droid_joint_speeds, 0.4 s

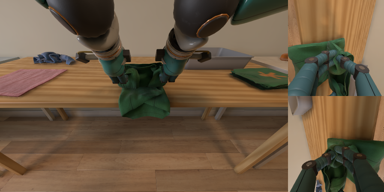R joints 89 45 -89 116 30 -80 -78, 536 -75 99, 73 0 -68, -68 -1 -73, 0, tips 0 -9 146, 12 4 148, -12 5 146. L joints 114 39 -118 116 -143 65 126, 531 75 97, 72 1 -69, 69 0 72, 0, tips 0 8 147, 12 -6 148, -12 -5 147. Torso joints 468. Base. Head 0 35. Camera 196 0 236, 82 0 -57, 0 -100 0

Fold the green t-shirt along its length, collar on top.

[0.24, 0.05, 0.19, -0.35, 0.69, 0.21, -0.48, 1.00, 0.000, 0.000, 0.000, 0.000, 0.000, 0.000, 0.000, 0.000, 0.000, 0.22, 0.12, 0.08, -0.36, 0.77, -0.43, -0.72, 1.00, 0.000, 0.000, 0.000, 0.000, 0.000, 0.000, 0.000, 0.000, 0.000, -0.001, 0.000, 0.000, 0.000, 0.00, 0.00]
